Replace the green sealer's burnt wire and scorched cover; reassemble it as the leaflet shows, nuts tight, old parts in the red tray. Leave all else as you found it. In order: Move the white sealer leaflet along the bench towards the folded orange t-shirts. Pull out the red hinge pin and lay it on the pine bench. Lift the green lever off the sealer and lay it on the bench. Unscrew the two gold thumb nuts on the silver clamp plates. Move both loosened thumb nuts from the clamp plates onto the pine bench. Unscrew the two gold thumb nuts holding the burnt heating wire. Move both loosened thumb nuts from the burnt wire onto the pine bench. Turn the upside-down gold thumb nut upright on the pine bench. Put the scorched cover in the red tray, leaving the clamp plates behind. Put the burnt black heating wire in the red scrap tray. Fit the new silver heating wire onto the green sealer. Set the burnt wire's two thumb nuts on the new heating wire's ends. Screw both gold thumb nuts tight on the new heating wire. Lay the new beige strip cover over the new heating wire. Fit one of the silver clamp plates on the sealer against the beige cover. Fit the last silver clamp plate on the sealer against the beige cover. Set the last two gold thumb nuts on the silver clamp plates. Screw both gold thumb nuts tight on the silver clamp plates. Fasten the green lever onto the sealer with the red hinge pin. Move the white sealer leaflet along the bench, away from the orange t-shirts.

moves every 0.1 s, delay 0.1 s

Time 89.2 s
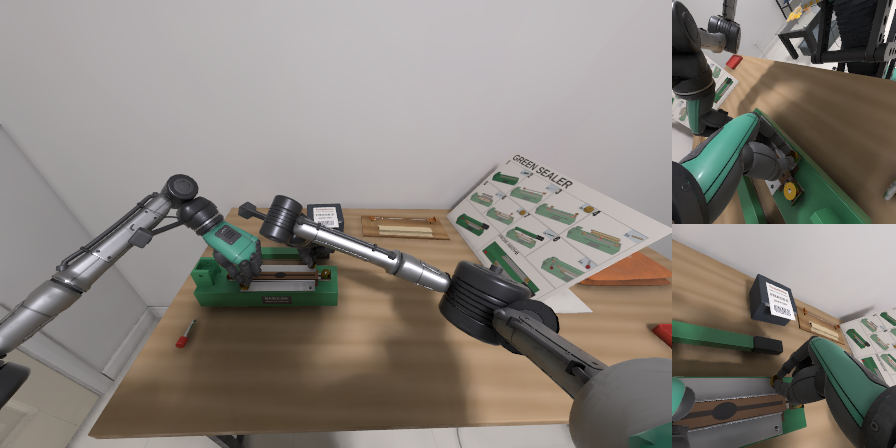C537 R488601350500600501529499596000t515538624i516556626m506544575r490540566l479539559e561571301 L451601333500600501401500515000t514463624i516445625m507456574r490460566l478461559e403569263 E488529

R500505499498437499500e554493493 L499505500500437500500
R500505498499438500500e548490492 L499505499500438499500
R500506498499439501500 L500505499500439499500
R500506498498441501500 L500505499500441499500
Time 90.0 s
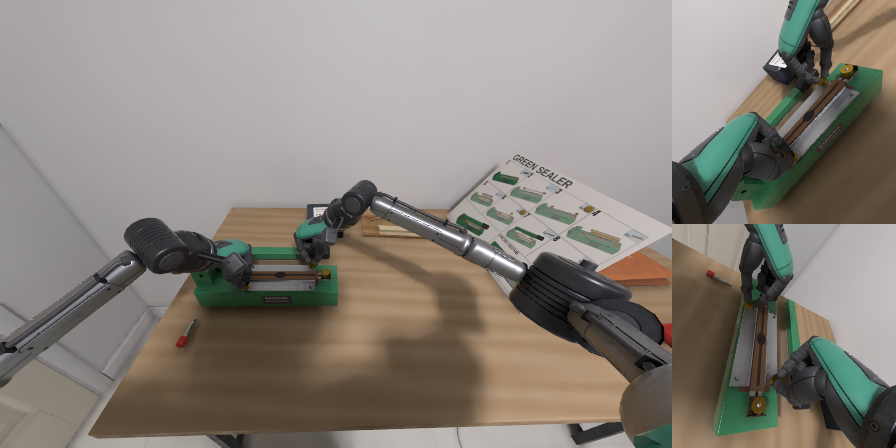C537 R488601350501600501404500529000t515537624i516557625m506544575r490540566l479539559e582564299 L451601333501600501485501401000t516461624i516444626m507456574r490460566l478461559e393576245 E488529

R501505500499442500500 L500505501499442500500i499500500
R500504500499443501500i500498500 L500504501499443500500t500501501
R500501499498461501500 L501501500500461501500
R501497499499488500500t500501500i500498500 L501498499500488501500
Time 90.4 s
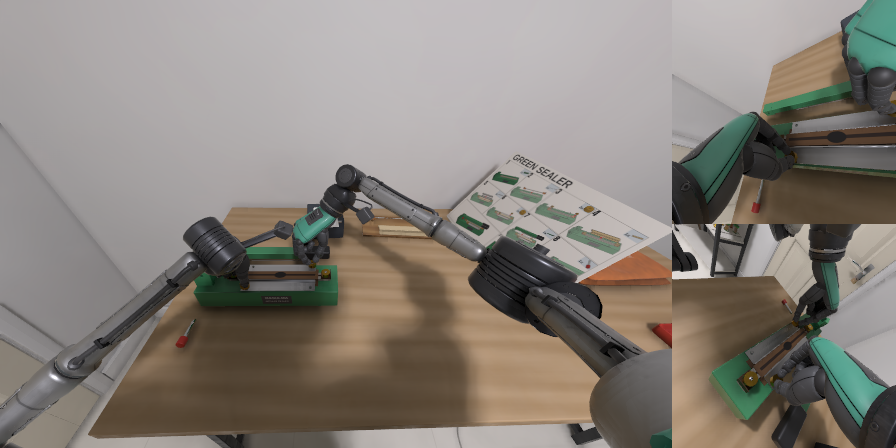C537 R488601350500600501411500454000t515537624i516556625m506544575r490540566l479539559e567562304 L451601333502600501558500419000t516462625i516444626m507456574r490460566l478461559e407583254 E488529

R501497500500521499500 L500497499500521501500t500501500e482492491
R500498500500546499500 L500498499500546500500
R500499499500557500500e546505485 L500498499500557500500i500500499
R500499498500557501500e537505486 L501498499501558500500t499500500
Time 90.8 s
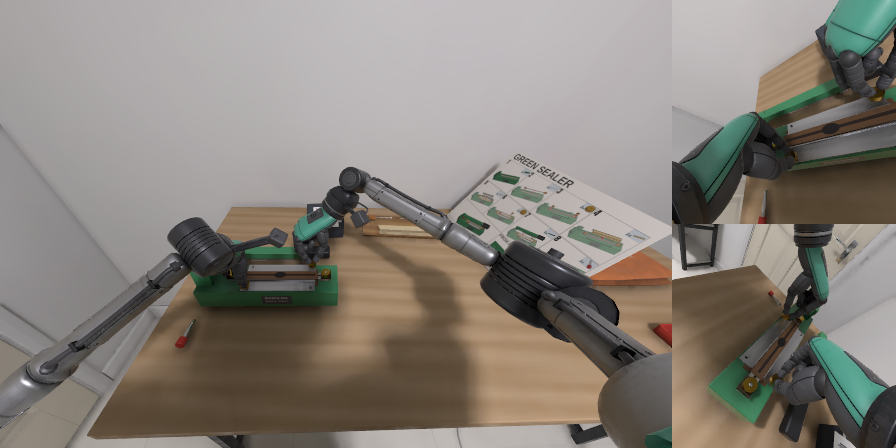C537 R488600349502600500401502490000t515538624i516556626m506544575r490540566l479539559e572562303 L451600332500600500524500403000t516463625i516444626m507456574r490460566l478461559e403581251 E488529

R500500498500556501500t500499500e521515485 L500499500501557499500
R499500499501556501500 L500499500500556499500i500501500
R499499500501557500500i500501500 L499499500500556499500
R499500500501558500500 L499499501501557499500
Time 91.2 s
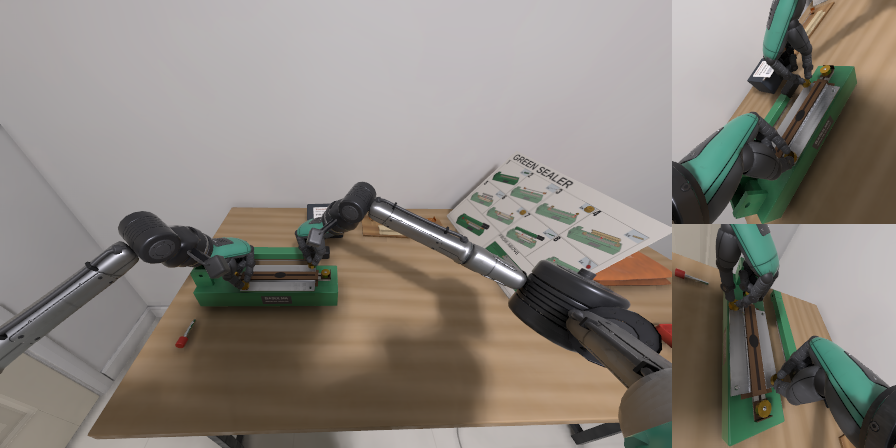C537 R488600349500600500424500565000t515538624i516555625m506544575r490540566l479539559e582567297 L451600332499600499446499416000t515463625i516444625m507456574r490460566l478461559e392574245 E488529

R499500500500560500500 L499499502501559498500
R499500501500561499500 L500499501500561499500
R499500501500562499500 L500499501500562499500
R499500500501563498500 L500499501500562500500
